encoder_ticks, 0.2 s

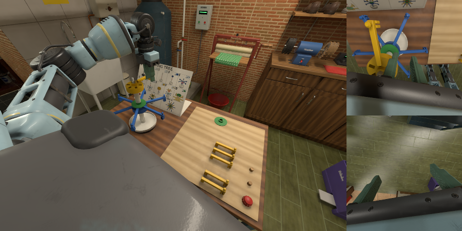R joints 113 74 -72 112 -76 114 -79, 366 -404 1197, 1 1 -100, 86 51 1, 110. L joints 110 67 -81 82 -89 106 9, 475 494 1140, 1 0 -100, -12 -99 0, 28. Torso joints 495. Base. Head 39 44. Camera 107 52 1424, 56 46 -69, 63 -78 0
3339,2891,1231,3318,1185,3348,1146,110,3301,2805,1128,2981,1030,3248,2149,28,495,0,0,2048,2492,2544

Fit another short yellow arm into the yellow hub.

3339,2892,1232,3318,1185,3348,1145,110,3260,2809,1130,3095,1044,3209,2169,28,495,0,0,2048,2492,2543
